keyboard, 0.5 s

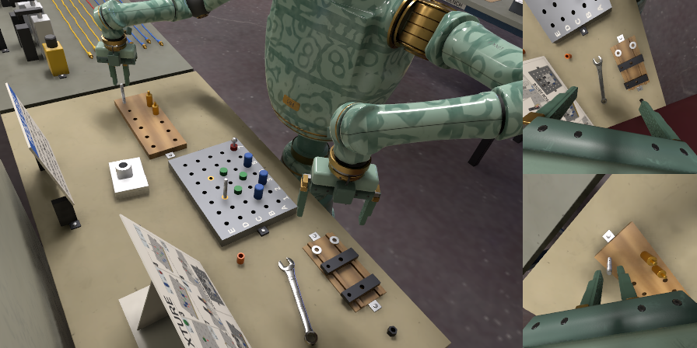R -379 717 1125, 0 100 1, 100 0 5, 26. L 194 575 500, 1 100 0, 99 -1 -10, 110. Base. Camera 1681, 7 69 72, 99 -10 0

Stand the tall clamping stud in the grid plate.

R> f47 s1
